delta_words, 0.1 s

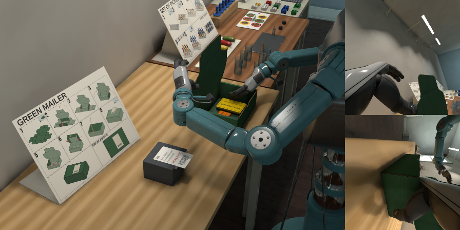R 257 1021 1692, -70 64 30, -45 -7 -89, 28, tips 15 25 124, 21 68 126, 4 68 125. L 60 797 1450, 34 38 86, 46 73 -50, 74, tips 15 -2 124, 21 -90 126, 4 -92 125. Base. Camera 1912, 0 55 83, 100 0 0

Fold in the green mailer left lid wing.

R right 0 close 9t500504500i500494500m500495500 L right 12 down 1 away 23 tipaway 1 tipleft 1 close 8t500495500i500503500m500505500
